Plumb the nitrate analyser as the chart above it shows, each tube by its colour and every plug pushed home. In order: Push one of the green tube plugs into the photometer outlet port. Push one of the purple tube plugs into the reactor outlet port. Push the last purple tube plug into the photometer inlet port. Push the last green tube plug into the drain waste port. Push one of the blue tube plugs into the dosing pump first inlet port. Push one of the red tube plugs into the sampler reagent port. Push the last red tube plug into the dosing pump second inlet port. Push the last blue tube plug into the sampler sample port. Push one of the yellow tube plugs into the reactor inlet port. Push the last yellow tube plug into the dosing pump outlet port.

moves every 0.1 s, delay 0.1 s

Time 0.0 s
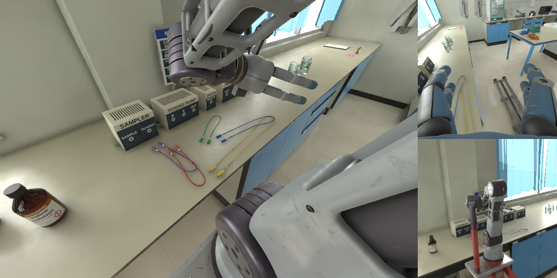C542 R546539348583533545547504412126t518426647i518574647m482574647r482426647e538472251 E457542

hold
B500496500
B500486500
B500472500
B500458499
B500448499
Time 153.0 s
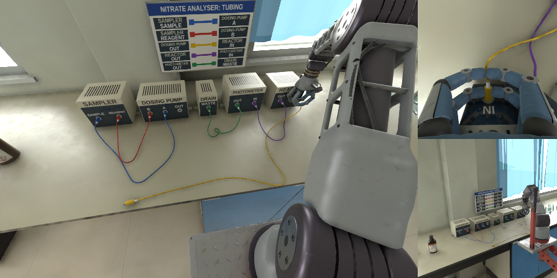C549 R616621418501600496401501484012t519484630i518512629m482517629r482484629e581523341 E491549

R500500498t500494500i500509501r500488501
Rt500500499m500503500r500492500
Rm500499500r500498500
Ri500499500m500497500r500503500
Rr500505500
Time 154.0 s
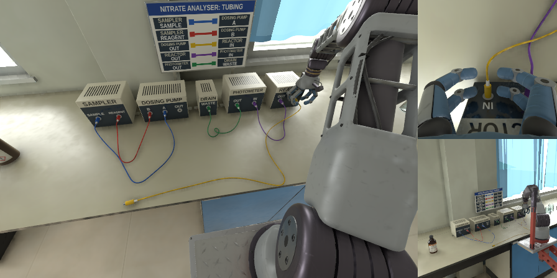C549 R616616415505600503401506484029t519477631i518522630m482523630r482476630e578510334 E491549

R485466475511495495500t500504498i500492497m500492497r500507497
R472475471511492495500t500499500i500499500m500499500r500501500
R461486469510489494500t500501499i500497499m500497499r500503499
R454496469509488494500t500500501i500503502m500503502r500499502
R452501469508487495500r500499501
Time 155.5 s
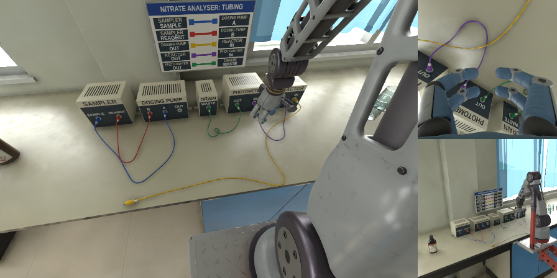C549 R552604372506596529429524433026t519479631i518521631m482521631r482479630e545473291 E491549

R454500471497487500500
R454500472497487501500
R453501472497487501500
R453501472497487501500
R453501472498487500500
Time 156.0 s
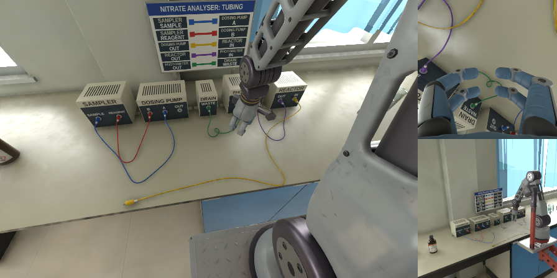C549 R527604357500597525447521418026t519479631i518521631m482521631r482479630e538470283 E491549

R453500471498487501500
R453500471498487501500
R453501472499486501500
R453501472499486501500
R453501472499487501500
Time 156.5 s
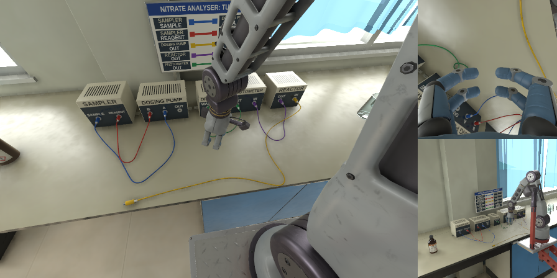C549 R502605342494597522469519407026t519479631i518521631m482521631r482479630e531469277 E491549

R453500472499487502500
R453501472499487502500
R453501472499487502500
R452501472500486502500
R452501472500486501500
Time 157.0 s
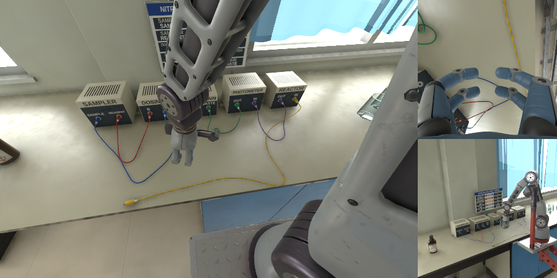C549 R476605327488597519492518402026t519479631i518521631m482521631r482479630e524470274 E491549

R452501472499487500500
R452501473497487499500
R452501473496487497500
R452502473495487494500
R454506472495488491500
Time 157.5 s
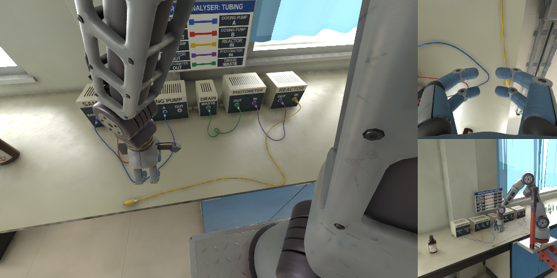C549 R451605312487598512516514402026t519479631i518521631m482521631r482479630e510474273 E491549

R458512473494489490500
R465521476494492491500
R474528479495495492500
R484528484497498494500
R491522490
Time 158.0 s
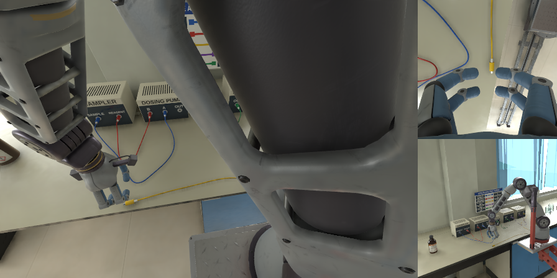C549 R433615299503600502532501405026t519479631i518521631m482521631r482479630e489484275 E491549

R496512495499500499500
hold
R500500500500500500500
hold
hold
R506506502499501500500t500502500i500498500m500498500r500502500
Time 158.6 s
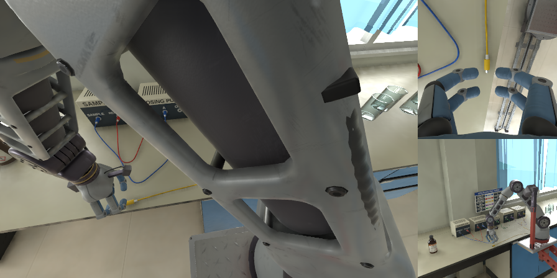C549 R431619297505600501532500405026t519479631i518521631m482521631r482479630e486486275 E491549

R513511504497502499500t500502499i500497499m500497499r500503499
R517515506496502499500t500508496i500488494m500488494r500512494
R517517506497502499500t500502500i500498500m500498500r500502500
R515518505497502499500t500504499i500493498m500494498r500506498
R511517503497501499500t500498502i500504503m500504503r500496503
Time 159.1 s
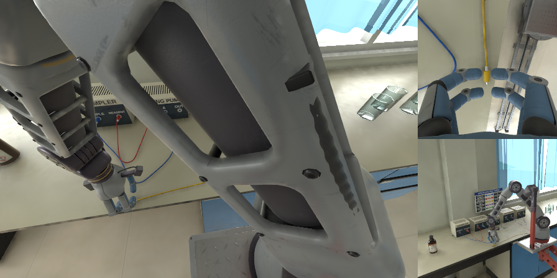C549 R438626299507600496529495404014t519484629i518514629m482514628r482485628e484489280 E491549

R507515502i500504502
R504514501499501500500t500499501i500501502m500501502r500499502
R501512500t500504501i500496501m500496501r500504501
R500511500500500500500t500506500i500495500
Ri500495500m500495500r500505500
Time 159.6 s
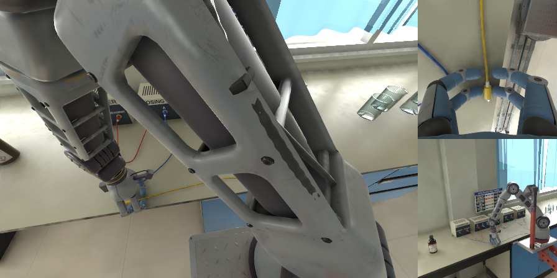C549 R441634300507600494528492404012t519486631i518514631m482514631r482486630e481492283 E491549

Rt500504500i500495500m500499500r500499501
Rt500503500i500495500m500500499
Rt500503500i500495500
Rt500504500i500495500
Ri500494499r500498502
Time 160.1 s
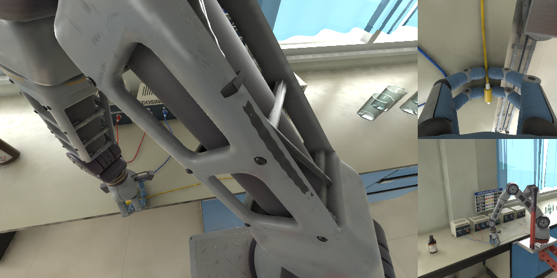C549 R441634300506600494528492404001t519491631i518508631m482515630r482487629e481492283 E491549

Rt500505499i500494499
Rt500505496i500491494m500492496r500506498
Rt499515488i500477481m500477485r500520487
Rt499523480i500467467m500468473r500531475
Rt500524478i500466464m500467470r500533472
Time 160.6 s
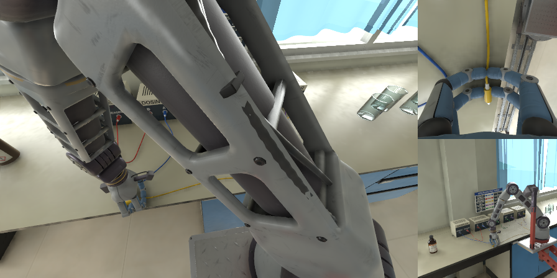C549 R441635300507600494528492404000t518493630i518505630m482512629r482488628e481492283 E491549

Rt501523480i500467466m500468472r500532474
Ri500468468m500468473
Rt499521482m500468474
R500498500i500468469
R500493500
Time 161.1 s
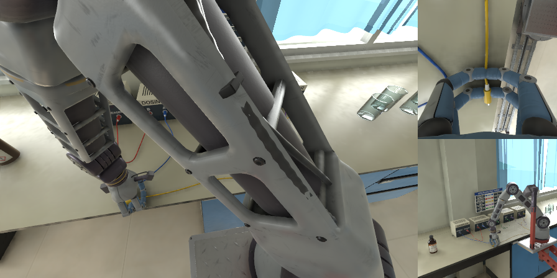C549 R441635300506600494528492404000t519494628i518504629m482511628r482488627e481492283 E491549

R500487500501500500500
R500481500503500501500
R500473500504500501500
R500467500503500501500
R500468500503500501500
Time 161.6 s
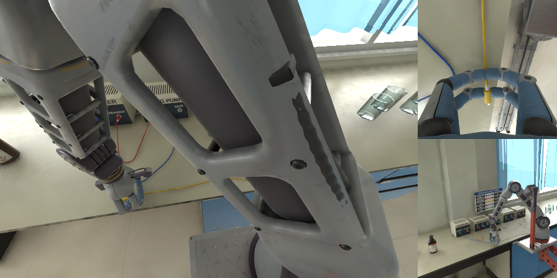C549 R441625300505600498528497404000t517494629i518503629m482511628r482488627e489485278 E491549

R500474500503500500500
R499485500502500500500
R499494500501500500500
hold
hold
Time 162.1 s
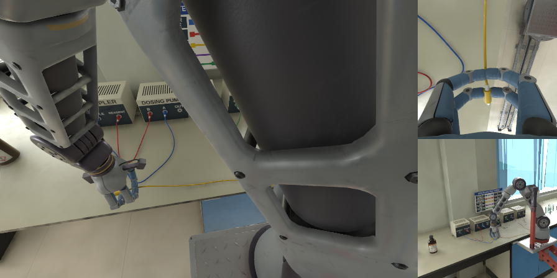C549 R441615300505600502528500404000t517494629i518503629m482511628r482488627e493482275 E491549

hold
R503494508500505500500
R507488517500511500500
R511483529500518500500
R514482537500524500500
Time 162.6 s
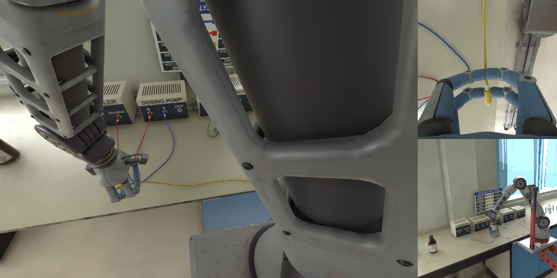C549 R443611307505600501513500401000t517494629i518503629m482511628r482489627e497480277 E491549

R516486542500527500500
R517492544500529500500
R517498545501529499500
R518502545501529499500
R517504544501529500500
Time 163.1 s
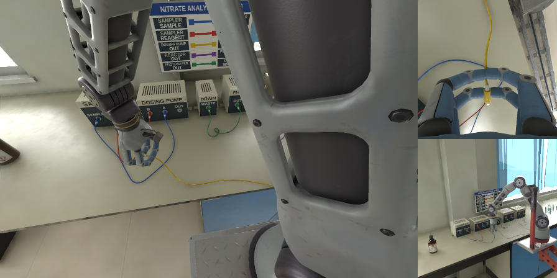C549 R453607330505600498462500407000t517494629i518503629m482511628r482489627e503481288 E491549

R517505545500529500500
R517505545500529500500
R517506545501529499500
R518505544501529499500
R517505544501528500500
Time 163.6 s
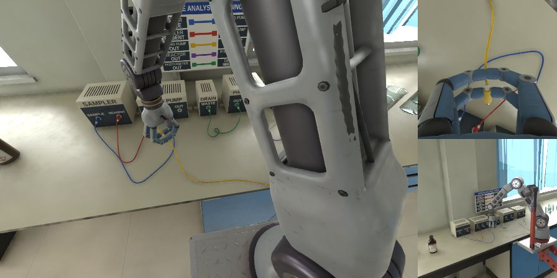C549 R462610353503600496420500440000t517494629i518503629m482511628r482489627e505486301 E491549

R517506545501528500500
R515507545500527499500
R512511543500522499500
R507514539501516500500
R503517534501510500500
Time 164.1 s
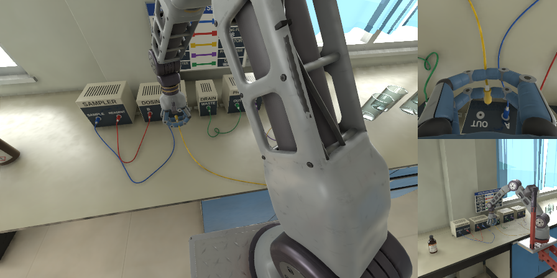C549 R469615376501600495402500479000t517494629i518503629m482511628r482489627e506495316 E491549

R500518529500506500500
R498517523
R498514517
R498508509
R499503503501500500500
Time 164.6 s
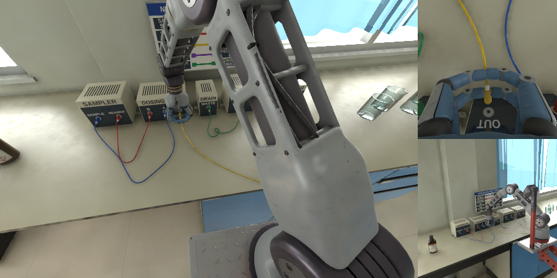C549 R469622387501600494401500484000t517494629i518503629m482511628r482489627e504504325 E491549

hold
hold
R499500503
R499500507
R499500509
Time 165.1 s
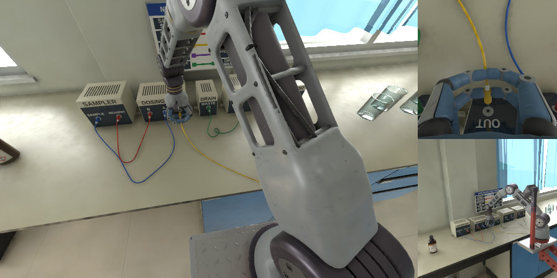C549 R469622389501600495401500484000t517494629i518503629m482511628r482489627e504504325 E491549

R499500508
R499500508
R499500506
R499500505
R499500505
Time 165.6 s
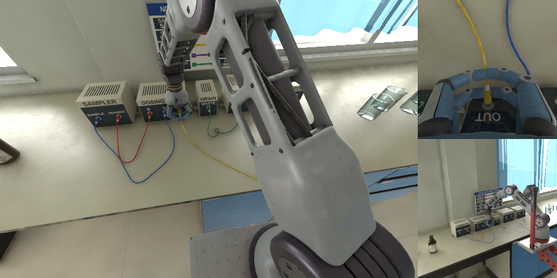C549 R468622392501600495401500484000t517494629i518503629m482511628r482489627e504507327 E491549

R499500506
R499500508
R498500510t502522481
R498499511
R498499513
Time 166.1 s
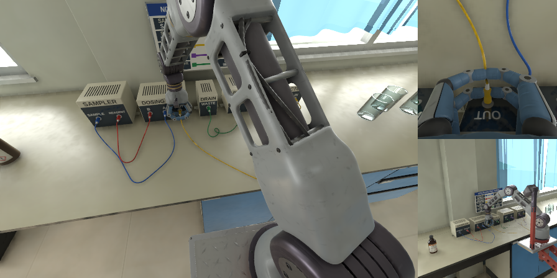C548 R468623394501600495401500484000t519494629i518503629m482511628r482488627e503508329 E491549

R498499513t499522481
hold
Ri500469469m500469474r500532475
R499500507t499514488i500478480m500477484r500523484
R499499504t499495499i500501496m500496497r500504498
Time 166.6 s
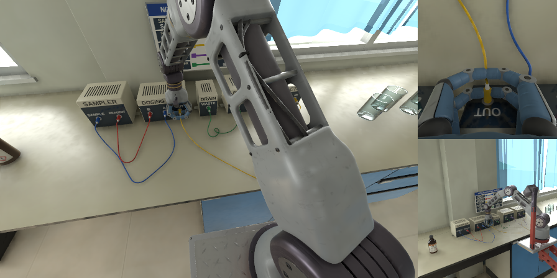C548 R468622395501600496401500484000t519494629i518504629m482511628r482488627e503508329 E491549

R499500503t500483502i500519501m500512502r500488503
R500500502t500480504i500523502m500515503r500486503
Rt500482503i500521503m500515503r500485503
R500500498t500494500i500509501m500507501r500493501
Rt500500499i500502500m500501500r500499500
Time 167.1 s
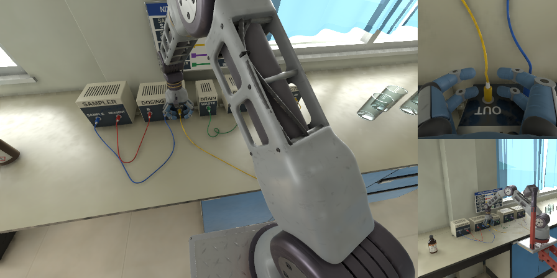C549 R468622395501600495401500484038t519472632i518526630m482526631r482473631e504508329 E491549

R500500499t500503499
Ri500499500
hold
R500499500t500502500i500499500m500498500r500502500
R501491498501500501500t500504500i500496500m500496500r500504500
R501481496502500502500t500506497i500490496m500490496r500510496
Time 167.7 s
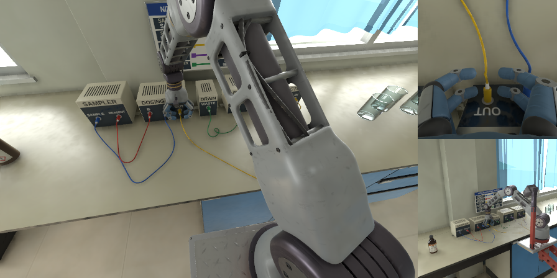C549 R468621394501600496401500484032t519477631i518524630m482524631r482476631e504507328 E491549

R502469491505500503500t500499500i500499500m500499500r500501500
R502464486507500504500t500496500i500504501m500504501r500496501
R504461478509500505500t500492501i500510502m500510502r500490502
R505465471509500506500t500491501i500511501m500511501r500489501
R507468463510500507500t500491503i500510503m500510503r500490503
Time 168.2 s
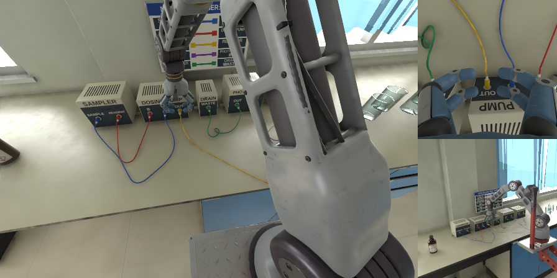C549 R469603386493599509401494484041t519471631i518528630m482528631r482472631e512489312 E491549

R508473459510500507500t500494503
R508476457510500507500
R507480460509500507500i500501501m500501501
R506484468508500506500
R505489478507500505500
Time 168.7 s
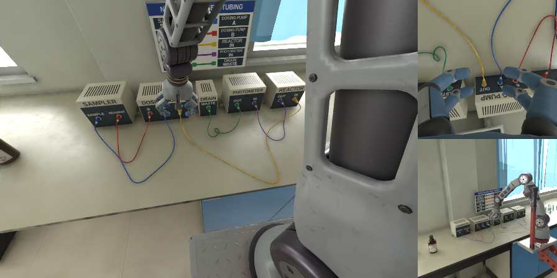C549 R472591366480594527403485482053t519465634i518534633m482534634r482466633e523474287 E491549

R503494489
R500498496501500501500
hold
hold
hold
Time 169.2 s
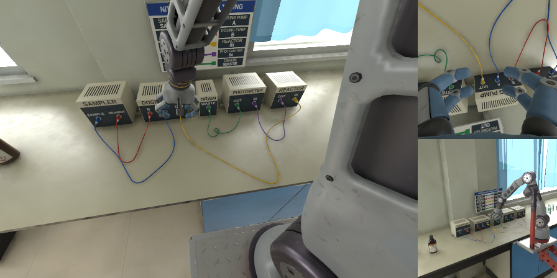C549 R473590363478593530403483481053t519465634i518534634m482534634r482466633e526472283 E491549

hold
hold
hold
hold
hold
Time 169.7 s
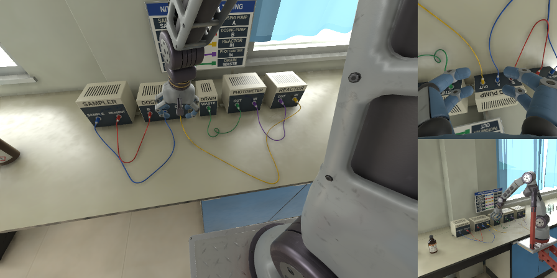C549 R473590363478593530403483481053t519465634i518534634m482534634r482466633e526472283 E491549

hold
hold
hold
hold
hold
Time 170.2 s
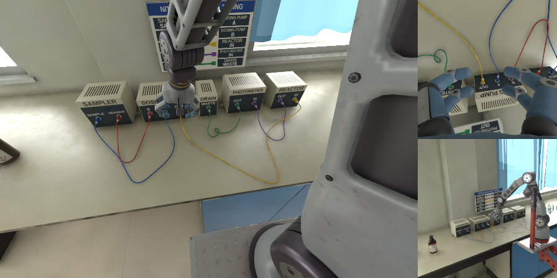C549 R473590363478593530403483481053t519465634i518534634m482534634r482466633e526472283 E491549

done
